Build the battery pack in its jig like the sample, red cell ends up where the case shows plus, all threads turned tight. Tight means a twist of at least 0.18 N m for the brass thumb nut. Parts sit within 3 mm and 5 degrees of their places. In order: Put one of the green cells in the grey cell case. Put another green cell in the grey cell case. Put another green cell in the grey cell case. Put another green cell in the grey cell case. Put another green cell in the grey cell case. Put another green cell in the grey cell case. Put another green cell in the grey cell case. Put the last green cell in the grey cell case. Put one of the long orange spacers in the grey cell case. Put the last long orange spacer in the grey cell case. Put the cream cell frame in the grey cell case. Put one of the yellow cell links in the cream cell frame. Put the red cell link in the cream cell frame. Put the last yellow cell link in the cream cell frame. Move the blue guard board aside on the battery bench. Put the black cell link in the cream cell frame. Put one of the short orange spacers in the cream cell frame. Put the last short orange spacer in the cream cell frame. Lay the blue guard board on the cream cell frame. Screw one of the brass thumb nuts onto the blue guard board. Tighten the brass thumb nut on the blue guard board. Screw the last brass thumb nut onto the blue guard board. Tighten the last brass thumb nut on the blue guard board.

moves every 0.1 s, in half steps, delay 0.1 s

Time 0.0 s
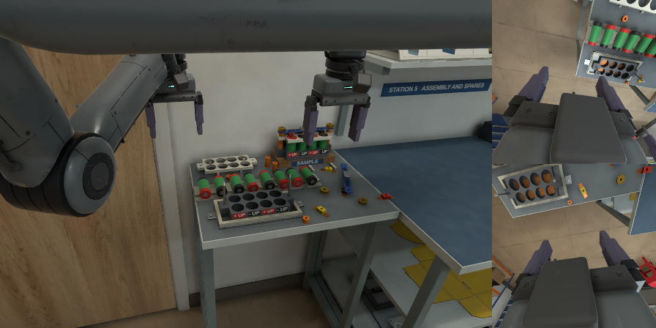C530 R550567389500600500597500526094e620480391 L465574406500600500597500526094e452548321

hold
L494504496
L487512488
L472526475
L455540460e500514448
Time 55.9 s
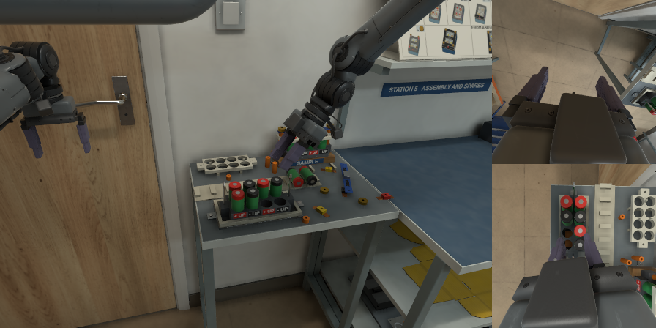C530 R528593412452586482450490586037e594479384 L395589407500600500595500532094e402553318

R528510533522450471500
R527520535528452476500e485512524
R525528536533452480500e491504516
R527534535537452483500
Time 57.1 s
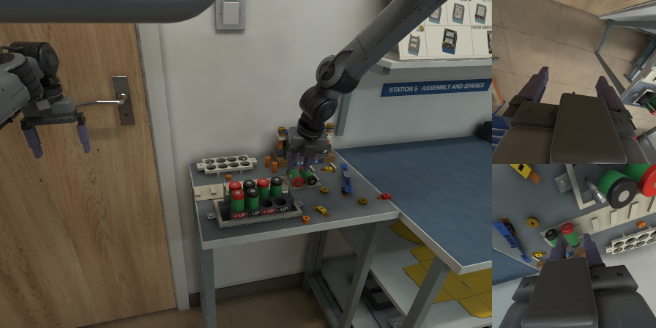C530 R544612435491594532401496483037e590487388 L395589407500600500595500532094e402553318

R505530509512488498500
R501516504504496501500
R500504500
hold
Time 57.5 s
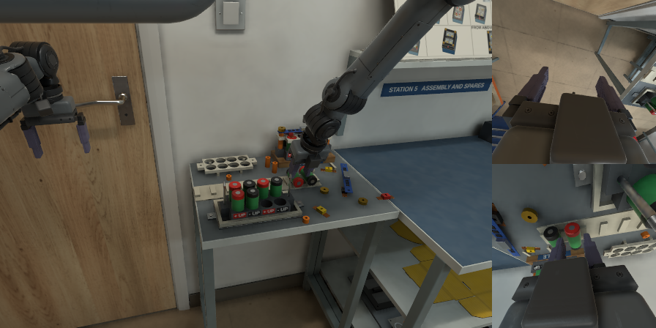C530 R545617437489591539403500474037e589490388 L395589407500600500595500532094e402553318

hold
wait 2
R502510499500502500500
R502520499500504500500
R501528497
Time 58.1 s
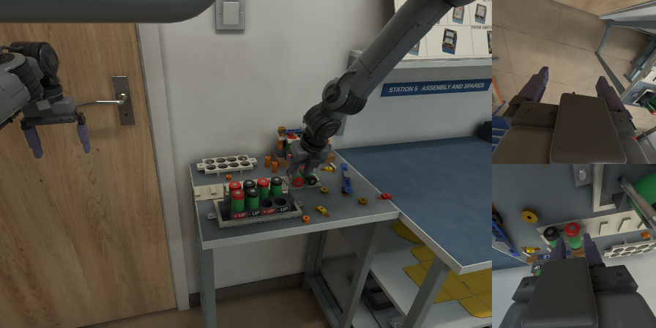C530 R545619437490591539403500475037e588491389 L395589407500600500595500532094e402553318

R502530499500502500500
R500526500
R500518500
R500510500
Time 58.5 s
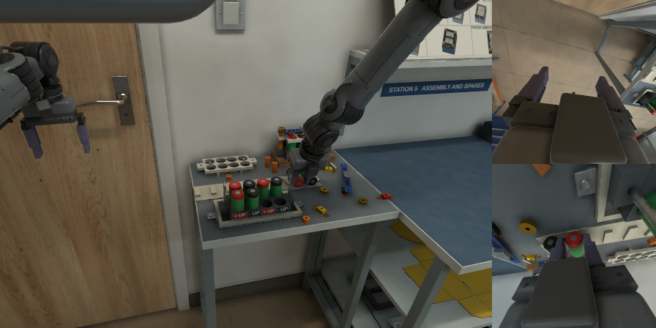C530 R545625437490591539403500476037e586495390 L395589407500600500595500532094e402553318

hold
hold
R500498500500500500463
hold
R500500500
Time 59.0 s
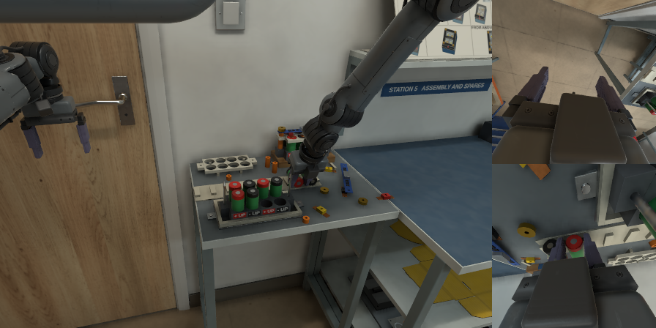C530 R546625437490591539403500476037e586495390 L395589407500600500595500532094e402553318

hold
hold
hold
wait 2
R499480496496506501500
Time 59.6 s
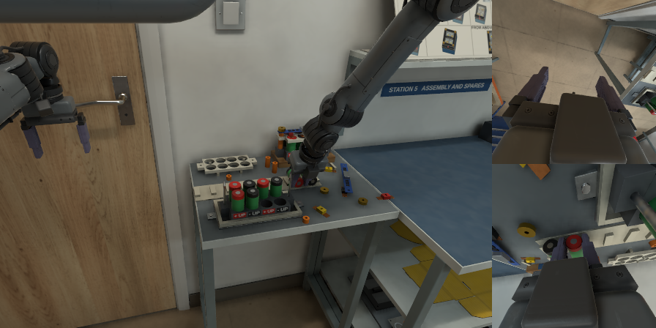C530 R546625437490591539403500476031e586495390 L395589407500600500595500532094e402553318

R497460491492514503500
R492446484481530506500
R487438473468544513500
R482434466463550515500
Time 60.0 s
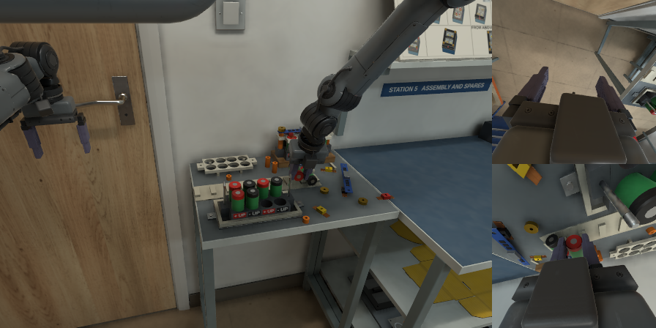C530 R544614433492596527400492498031e590488389 L395589407500600500595500532094e402553318

R481434464462552513500
R480436465462554513500
R480434465460554513500
R480434465461554515500
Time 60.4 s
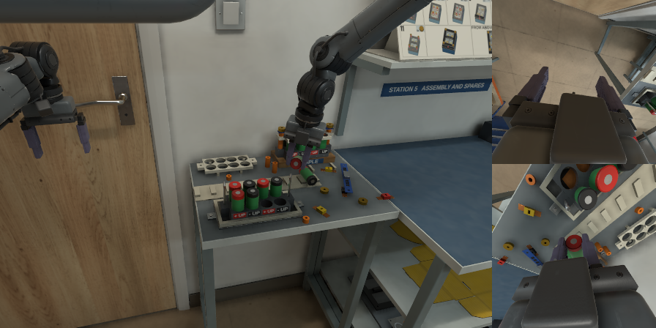C530 R539600425488599503409488541031e592482388 L395589407500600500595500532094e402553318

R478438465463554517500
R476446466467554520500
R475454469470552523500
R473464471475552527500
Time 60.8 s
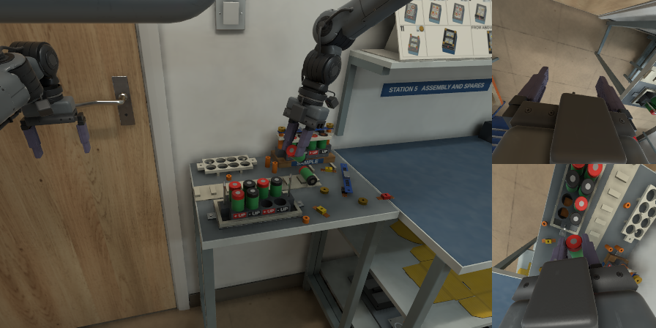C530 R534588417471595486435492576031e594476384 L395589407500600500595500532094e402553318

R471472472481552530500
R472484474486552534500
R473494477492552539500
R474498479495552542500
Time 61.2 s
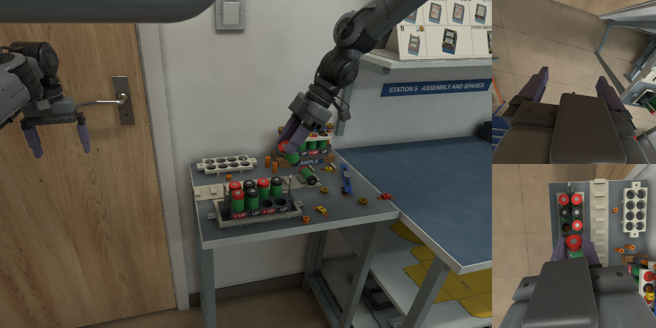C530 R528584411443582492473490596031e598470376 L395589407500600500595500532094e402553318

R475500481497554541500
R477502482499554540500
R477504482501554540500
R479504482500554538500
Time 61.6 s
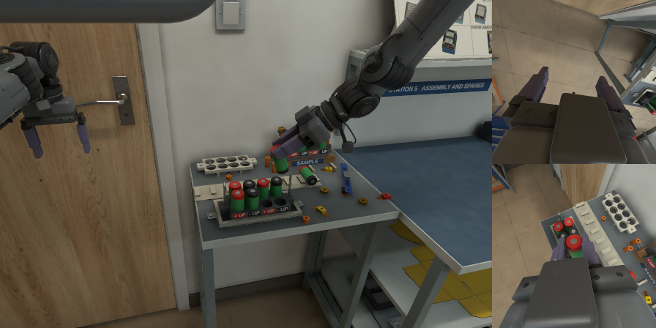C530 R522584407423561519516490598031e599471374 L395589407500600500595500532094e402553318

R484508484500550536500
R489522487500540530500
R490538491499530523500e471588533
R494556494501518515500
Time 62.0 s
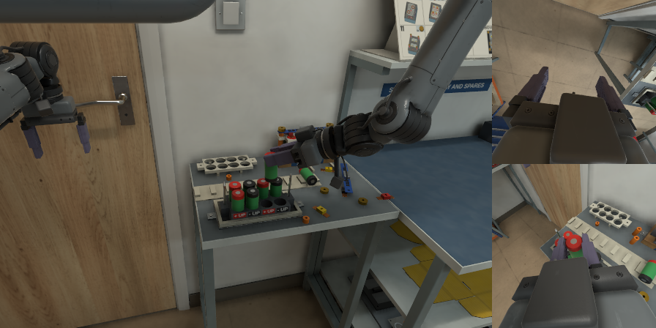C530 R520589404420543543547499588031e595486379 L395589407500600500595500532094e402553318

R496566499502508506500
R499558498
R500540500
R502522499
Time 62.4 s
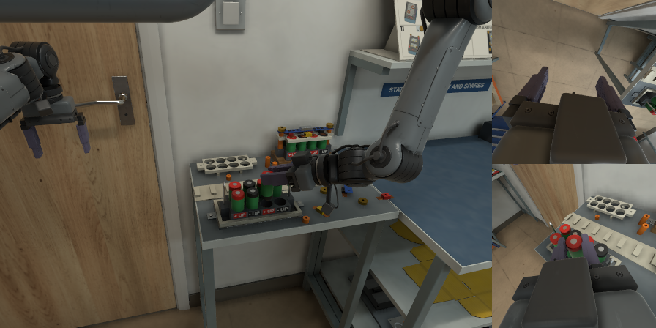C530 R519601404421540546550500587031e589500382 L395589407500600500595500532094e402553318

hold
hold
hold
R501508502
R500520500
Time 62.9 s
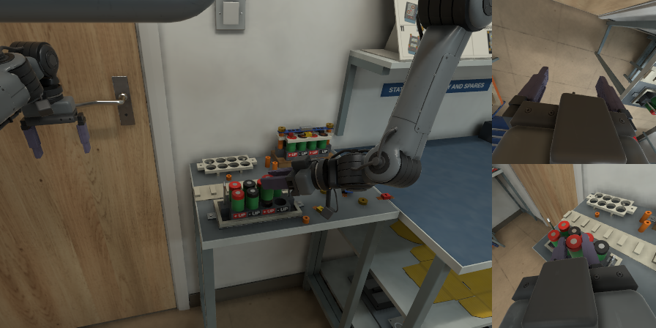C530 R519602404421541546550500586031e588502382 L395589407500600500595500532094e402553318

R500528500
R500530500
R500528500
R500524500
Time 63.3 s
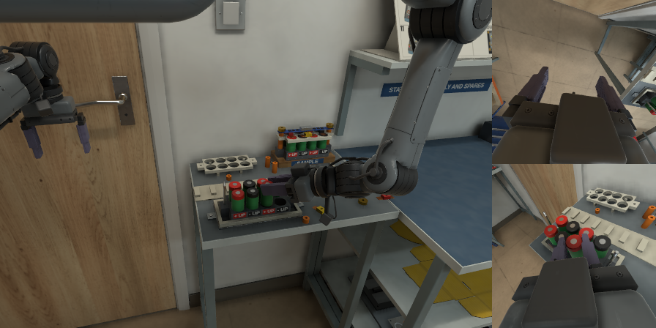C530 R519609404421540546550500587031e585508381 L395589407500600500595500532094e402553318

R500512500
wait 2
R500502500500500500510
R500502500500500500506
hold
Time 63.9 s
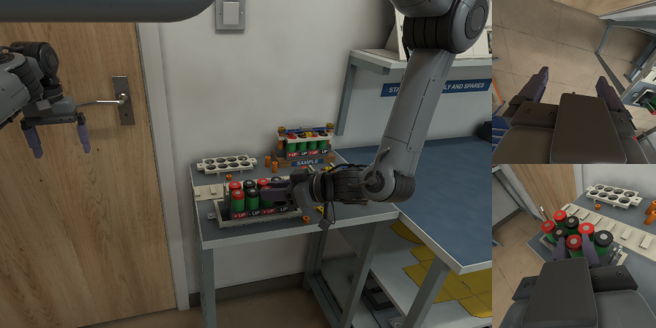C530 R519611404421540546550500587031e584509381 L395589407500600500595500532094e402553318

hold
hold
R500500500
hold
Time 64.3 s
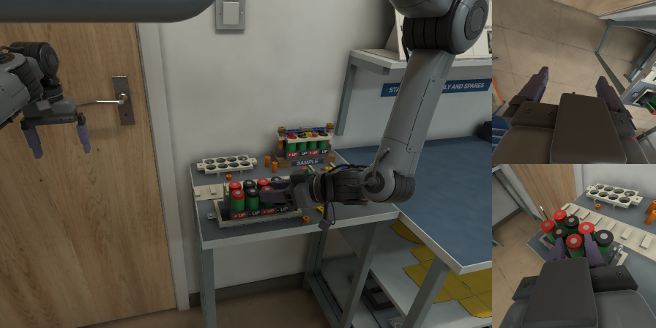C530 R519611404421540546550500587037e584510381 L395589407500600500595500532094e402553318

hold
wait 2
R508488497499498498500
R513476496499496496500
R522468501501486489500
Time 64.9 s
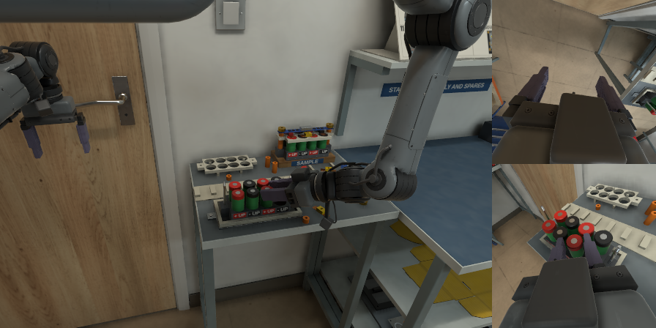C530 R520608404421542545549499587037e586506381 L395589407500600500595500532094e402553318

R523468505501472478500
R526470514502458470500
R525474519500450464500
R528476520502448461500
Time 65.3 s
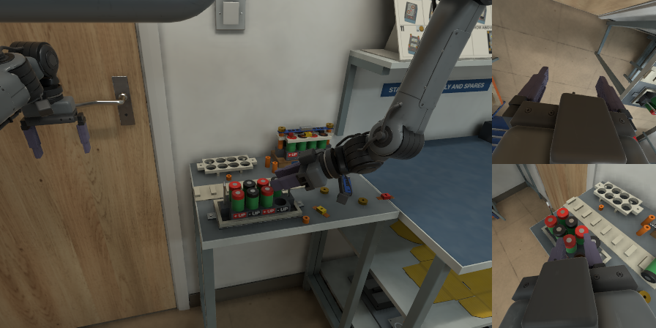C530 R526602406422558523521490597037e593486382 L395589407500600500595500532094e402553318

R528476520502446461500
R530476519501444460500
R533476523501444460500
R534480524504446461500
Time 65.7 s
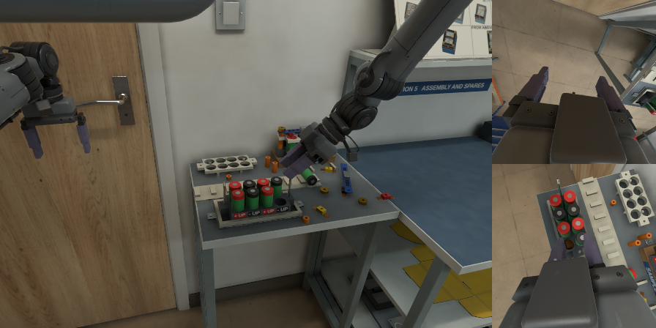C530 R533597411439579495477488597037e596476380 L395589407500600500595500532094e402553318

R534484526506446462500
R535492528511446465500
R534502533516448467500
R532514533522448471500
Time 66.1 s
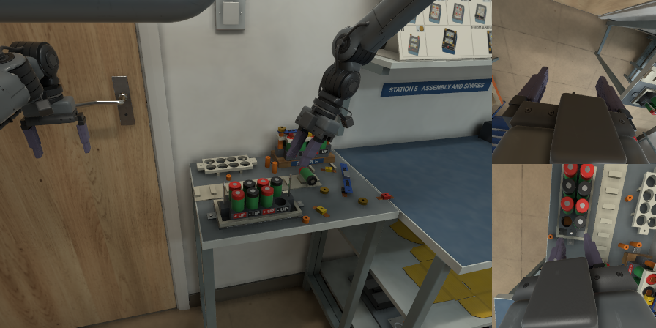C530 R540595417467593484439492579037e594476385 L395589407500600500595500532094e402553318

R531522536528448476500
R531532536531448479500
R529540537535448484500
R527542537537448485500
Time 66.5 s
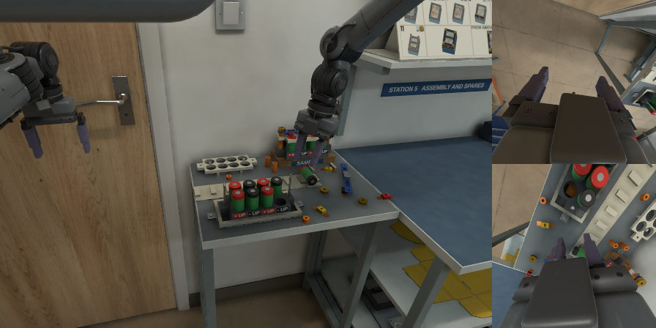C530 R547602425486599498412489546037e592479388 L395589407500600500595500532094e402553318

R526542540538448487500
R527542542538448487500
R526542540538448487500
R523540537538450487500
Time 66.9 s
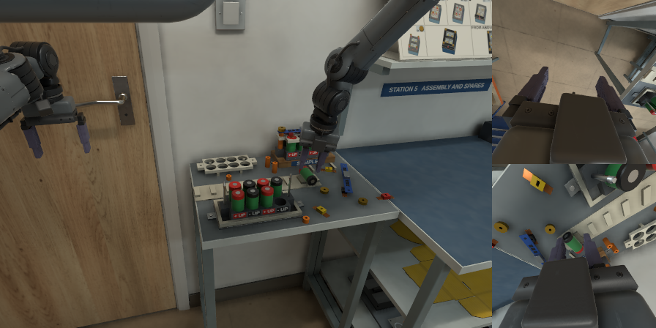C530 R553611434492597522400491504037e591482389 L395589407500600500595500532094e402553318

R520536533535454490500
R515526526525464494500
R510514518518478496500
R505506509509490497500
